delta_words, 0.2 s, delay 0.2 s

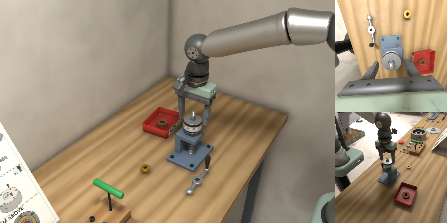R 89 594 856, 0 100 0, -84 0 54, 72. Camera 747, 1 56 83, 100 -2 0

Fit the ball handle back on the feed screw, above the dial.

R right 3 up 49 near 32 close 15
